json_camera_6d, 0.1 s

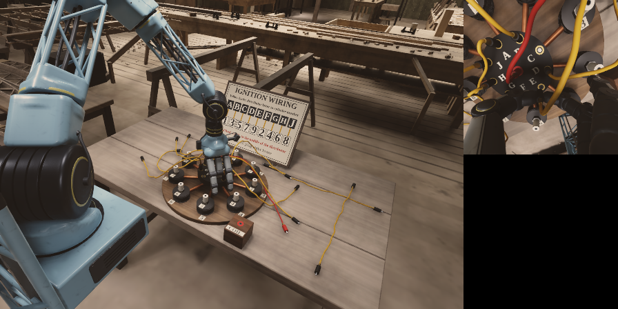R -72 69 1043, -6 82 56, 40 54 -74, 7, tips 0 -17 157, 30 96 176, 0 13 160, -30 99 175. Base. Camera 1621, 6 -82 -56
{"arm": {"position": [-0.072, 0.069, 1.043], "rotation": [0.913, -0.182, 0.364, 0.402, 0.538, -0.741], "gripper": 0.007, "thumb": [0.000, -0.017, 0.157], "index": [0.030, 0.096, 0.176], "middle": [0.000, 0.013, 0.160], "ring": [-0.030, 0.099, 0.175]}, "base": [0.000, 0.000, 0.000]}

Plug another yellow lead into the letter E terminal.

{"arm": {"position": [-0.072, 0.075, 1.044], "rotation": [0.914, -0.190, 0.359, 0.404, 0.518, -0.754], "gripper": 0.000, "thumb": [0.000, -0.002, 0.148], "index": [0.030, 0.096, 0.176], "middle": [0.000, -0.014, 0.141], "ring": [-0.030, 0.099, 0.175]}, "base": [0.000, 0.000, 0.000]}
